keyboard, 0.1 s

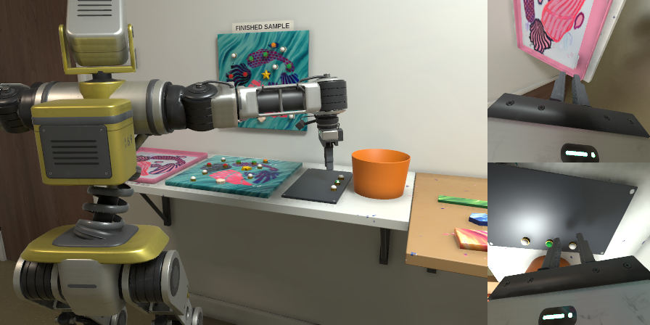R 263 358 1250, 7 100 0, 6 0 100, 30. L -570 284 1363, 24 82 52, -34 57 -75, 14. Base. Camera 416, -1 27 96, 100 2 0

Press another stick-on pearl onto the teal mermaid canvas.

R> d11 f3
